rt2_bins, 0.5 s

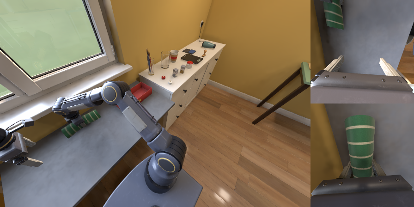R 643 -3 28, 27 0 -96, -96 3 -27, 57. L 509 191 153, 0 0 -100, -100 0 0, 110. Base. Camera 26 -58 637, 44 -50 -75, -75 -66 0

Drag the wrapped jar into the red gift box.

0 105 121 176 128 136 130 139 128 128 128 128 128 128 0 128 128 128
